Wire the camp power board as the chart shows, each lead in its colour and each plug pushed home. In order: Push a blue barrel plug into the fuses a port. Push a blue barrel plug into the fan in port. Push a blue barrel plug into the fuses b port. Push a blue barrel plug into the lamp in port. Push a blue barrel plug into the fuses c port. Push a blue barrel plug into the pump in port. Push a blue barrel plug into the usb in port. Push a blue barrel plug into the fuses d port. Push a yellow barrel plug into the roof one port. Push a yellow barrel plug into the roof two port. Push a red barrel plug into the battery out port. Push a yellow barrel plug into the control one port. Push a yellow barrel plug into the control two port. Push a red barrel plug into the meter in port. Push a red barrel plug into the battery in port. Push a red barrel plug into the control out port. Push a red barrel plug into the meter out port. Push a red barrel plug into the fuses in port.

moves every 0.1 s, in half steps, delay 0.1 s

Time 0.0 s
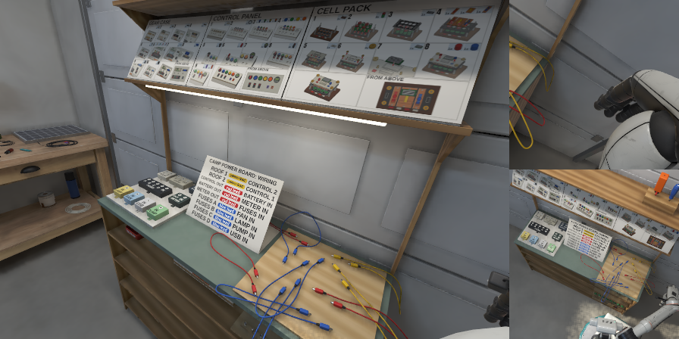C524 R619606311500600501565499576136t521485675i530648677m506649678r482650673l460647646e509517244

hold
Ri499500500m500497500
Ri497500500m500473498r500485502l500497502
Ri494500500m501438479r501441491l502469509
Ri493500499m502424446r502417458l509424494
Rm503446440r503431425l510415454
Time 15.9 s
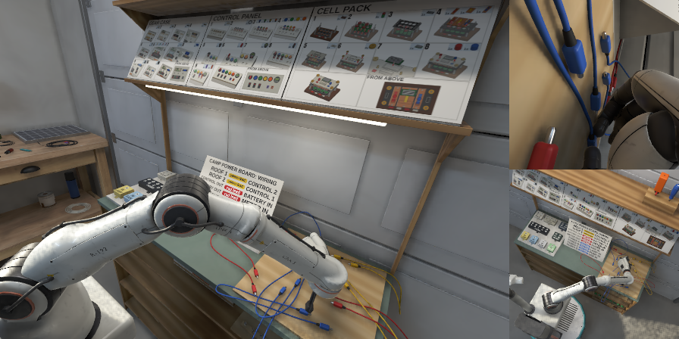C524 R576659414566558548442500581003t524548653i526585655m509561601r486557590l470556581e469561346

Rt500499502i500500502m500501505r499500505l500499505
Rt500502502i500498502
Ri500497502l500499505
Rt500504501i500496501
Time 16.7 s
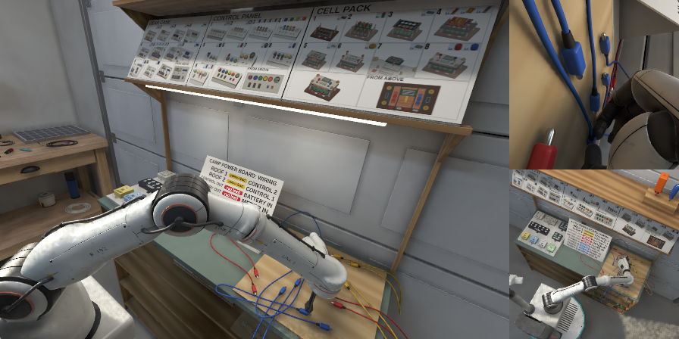C524 R575658414566558548442499581000t524552654i526581656m509562604r486557593l470556584e469561346

Ri502489495m500500495r500500496l501501496
Rm500500496r500500496
Rm500500496r500501496l501501497
Rm500500496r500501496l501501497
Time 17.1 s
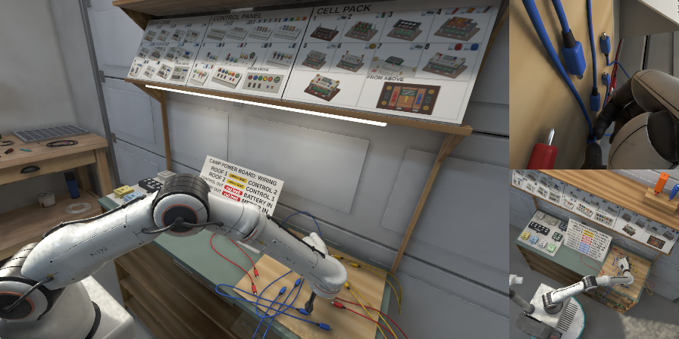C524 R575658414566558548442499581000t525553654i526581656m509562597r486557587l470557579e469561346

Rm500500496r500501496l500501497
R498494499t502513494i502488493m500500496r500501496l500501497
R498472499500500498500t502514494i502487493m500501496r500501497l500501497
R498442499501500496500t502512495i502488494r500501497
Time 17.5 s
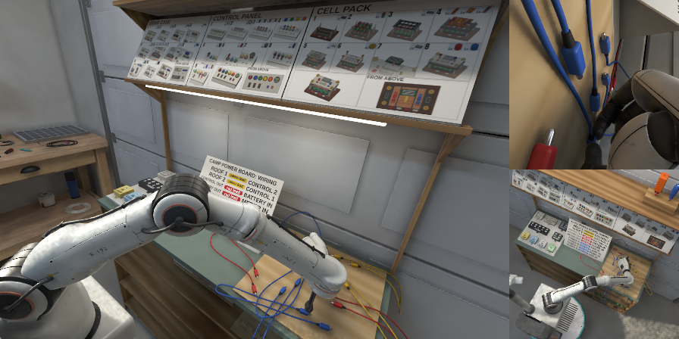C524 R575658414566558548442499581000t525553654i526581656m509562592r486558583l469558575e469561346

R490410494501500494500t502511496i502489495m500502498r499502498l500501498
R484394485501500496500t501506498i501493497m500501498r499502498
R478384476t501507497m500501499r499502499
R470384468500500502500t501508496i501491495
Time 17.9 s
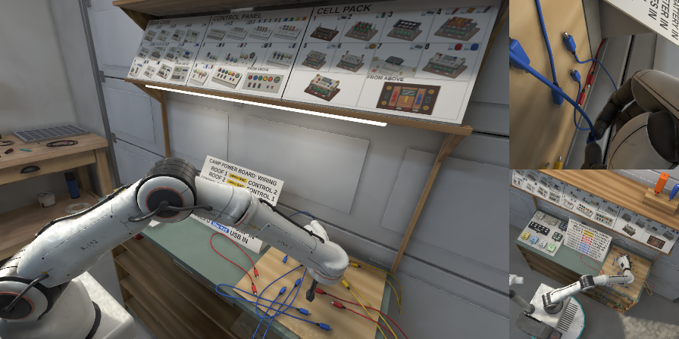C524 R574641412568555548442501582000t524553654i526581656m509564589r486560580l469559572e462550344

R465384463t501510495i502490494
R461388458499502504500t501512495i502488494
R457392457t502513494i503487493
R454394453499502504500t502514493i503486492
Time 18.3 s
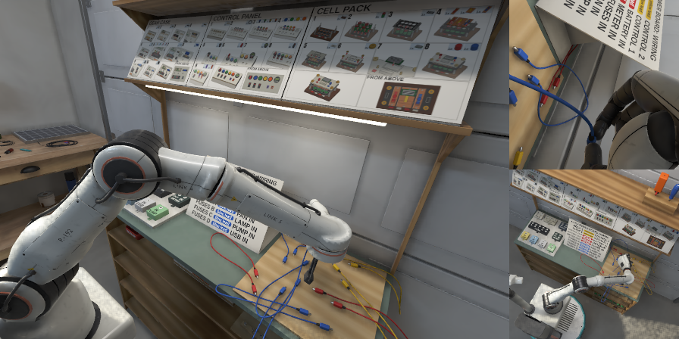C524 R567617404568556547443500582000t524553654i526581656m509564589r485561579l469559572e449537340

R452396452497504503500
R454396451496504501500t502514493
R452394454496504501500
R453394456494504499500
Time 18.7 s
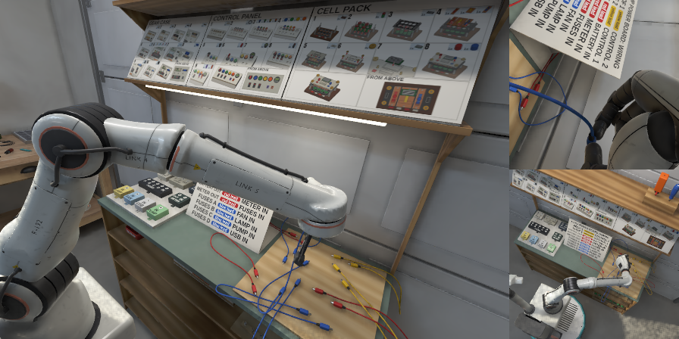C524 R557594393569557544445501584000t524553654i526581656m509564589r485561579l469559572e434526337

R454390461493504497500
R457388467493504496500
R461386472492504494500
R464380479492502492500
